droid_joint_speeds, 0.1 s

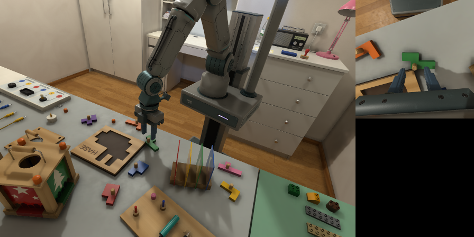R joints -5 34 -12 118 13 29 -16, 497 -37 56, 0 -1 -100, 0 100 -1, 40. Torso joints 482. Base. Camera 920 378 560, -68 -46 -58, -61 78 10

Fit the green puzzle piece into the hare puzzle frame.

[0.04, 0.15, 0.07, 0.01, 0.05, -0.18, -0.03, 0.76, 0.000, 0.000, 0.000, 0.00]
